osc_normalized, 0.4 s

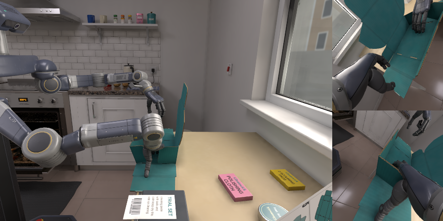R 616 -127 818, -5 3 -100, 4 100 2, 96, tips 15 -37 106, 21 130 107, 4 131 108, -13 131 105, -30 123 86. L 633 222 919, 3 -3 -100, -79 61 -5, 50, tips 15 -14 124, 24 -79 125, 6 -79 125, -9 -40 66, -22 -39 59. Base. Camera 662 -822 1231, 3 96 -26, 100 -3 1

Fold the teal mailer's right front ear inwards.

[0.000, 0.002, 0.000, 0.000, 0.000, 0.000, -1.00, 0.000, 0.000, 0.000, 0.000, 0.000, 0.000, 0.000, 0.000, 0.000, 0.000, 0.000, 0.000, 0.000, 0.000, 0.000, 0.113, 0.417, -0.067, -0.022, -0.030, -0.159, -0.03, 0.000, 0.000, 0.000, 0.000, 0.000, 0.000, 0.000, 0.000, 0.000, 0.000, 0.000, 0.000, 0.000, 0.000, 0.000, 0.000, 0.000, 0.000]
